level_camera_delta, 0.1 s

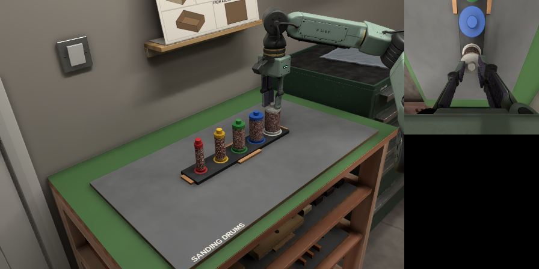R 190 449 1005, 0 100 0, -65 0 76, 28. Base. Camera 579, -4 48 88, 100 7 0

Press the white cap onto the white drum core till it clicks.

R501488500500500500540 B500500500
